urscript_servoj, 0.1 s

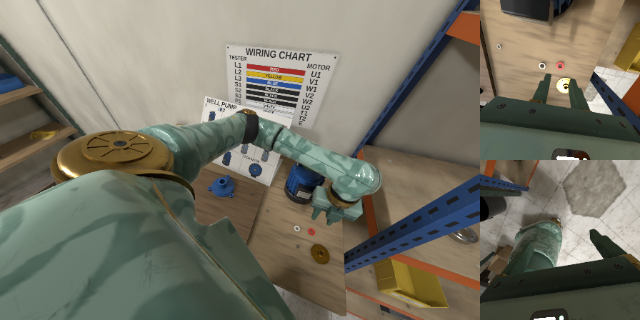R joints -10 43 -19 127 69 -113 81, 258 -288 -13, 0 -1 -100, -12 -99 1, 110. L joints 76 28 -87 101 104 -104 137, 440 97 110, 0 -1 -100, 53 -85 0, 35. Torso joints 362. Base. Head 55 46. Camera 104 66 599, 40 57 -72, 82 -57 0
servoj([-0.1802, 0.7486, -0.3309, 2.2146, 1.2029, -1.9803, 1.4126]) # right
rq_move(0) # right
servoj([1.3262, 0.4928, -1.5271, 1.7604, 1.8207, -1.8191, 2.3975]) # left
rq_move(174) # left
set_torso([0.362])
set_base([0.000, 0.000, 0.0000])
set_head([0.9605, 0.8027])

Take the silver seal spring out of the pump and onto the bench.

servoj([-0.1796, 0.7494, -0.3306, 2.2174, 1.2054, -1.9836, 1.4160]) # right
servoj([1.4325, 0.5360, -1.4911, 1.7824, 1.9835, -1.9136, 2.4107]) # left
rq_move(168) # left
set_base([0.000, 0.000, -0.0004])
